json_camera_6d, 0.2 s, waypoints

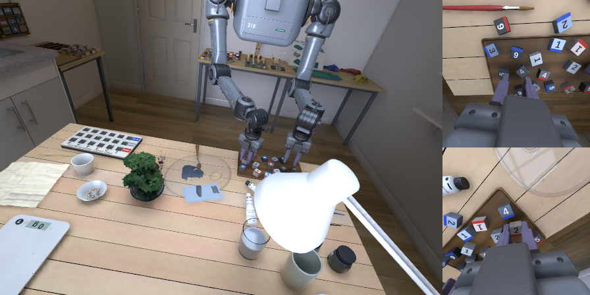R 112 51 931, -13 79 59, -79 -45 42, 24. L 304 57 909, -13 79 60, -94 -29 19, 32. Base. Camera 616, 13 -79 -59
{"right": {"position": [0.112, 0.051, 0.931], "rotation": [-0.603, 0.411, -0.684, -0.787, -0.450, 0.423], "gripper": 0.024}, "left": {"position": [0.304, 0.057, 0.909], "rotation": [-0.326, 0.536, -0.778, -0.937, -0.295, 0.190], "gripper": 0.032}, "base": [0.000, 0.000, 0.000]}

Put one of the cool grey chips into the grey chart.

{"right": {"position": [0.109, 0.032, 0.918], "rotation": [-0.596, 0.415, -0.687, -0.792, -0.447, 0.416], "gripper": 0.000}, "left": {"position": [0.293, 0.059, 0.904], "rotation": [-0.326, 0.536, -0.779, -0.937, -0.294, 0.190], "gripper": 0.032}, "base": [0.000, 0.000, 0.000]}
